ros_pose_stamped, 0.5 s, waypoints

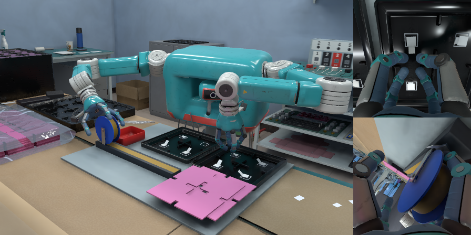R 526 -185 841, 27 76 -59, -92 38 7, 109, tips 0 -61 123, 59 0 123, 0 61 123, -61 0 123. L 362 206 808, -21 4 -98, -56 81 16, 22, tips 0 18 123, 18 0 123, 0 -17 123, -18 0 123. Base. Camera 1293 535 1219, -82 -48 -31, -51 86 2
right_pose: {position: {x: 0.5264, y: -0.1847, z: 0.8409}, orientation: {x: -0.485, y: 0.749, z: 0.276, w: 0.357}}
right_gripper: {position: 0.1094}
right_thumb: {thumb_x: 0.0000, thumb_y: -0.0615, thumb_z: 0.1230}
right_index: {index_x: 0.0593, index_y: 0.0000, index_z: 0.1235}
right_middle: {middle_x: 0.0000, middle_y: 0.0613, middle_z: 0.1230}
right_ring: {ring_x: -0.0613, ring_y: 0.0000, ring_z: 0.1231}
left_pose: {position: {x: 0.3621, y: 0.2060, z: 0.8076}, orientation: {x: 0.301, y: -0.947, z: -0.054, w: 0.095}}
left_gripper: {position: 0.0219}
left_thumb: {thumb_x: 0.0000, thumb_y: 0.0178, thumb_z: 0.1229}
left_index: {index_x: 0.0176, index_y: 0.0000, index_z: 0.1233}
left_middle: {middle_x: 0.0000, middle_y: -0.0174, middle_z: 0.1229}
left_ring: {ring_x: -0.0177, ring_y: 0.0000, ring_z: 0.1228}
base: {forward: 0.0000, left: 0.0000, turn_left: 0.000}

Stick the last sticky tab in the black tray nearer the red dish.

right_pose: {position: {x: 0.5255, y: -0.1900, z: 0.8379}, orientation: {x: -0.484, y: 0.749, z: 0.277, w: 0.357}}
right_gripper: {position: 0.1096}
right_index: {index_x: 0.0667, index_y: 0.0000, index_z: 0.1226}
right_middle: {middle_x: 0.0000, middle_y: 0.0620, middle_z: 0.1227}
right_ring: {ring_x: -0.0612, ring_y: 0.0000, ring_z: 0.1227}
left_pose: {position: {x: 0.3623, y: 0.2060, z: 0.8076}, orientation: {x: 0.301, y: -0.947, z: -0.054, w: 0.095}}
left_thumb: {thumb_x: 0.0000, thumb_y: 0.0180, thumb_z: 0.1228}
left_index: {index_x: 0.0171, index_y: 0.0000, index_z: 0.1226}
left_middle: {middle_x: 0.0000, middle_y: -0.0178, middle_z: 0.1230}
left_ring: {ring_x: -0.0180, ring_y: 0.0000, ring_z: 0.1229}
